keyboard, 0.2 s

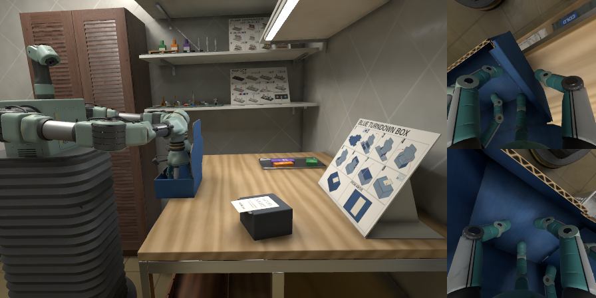R -190 351 1016, 0 100 1, 3 -1 100, 46, tips 0 -29 146, 29 15 147, -26 16 147. L -180 331 1125, 8 99 -8, 5 7 100, 58, tips 0 34 147, 37 -20 147, -29 -17 147. Base. Camera 1218, -1 20 98, 100 4 0

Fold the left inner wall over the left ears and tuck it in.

R> x2 thumb 0 -1 0 index -1 0 -1 L> d3 f6 x4 index -3 2 0
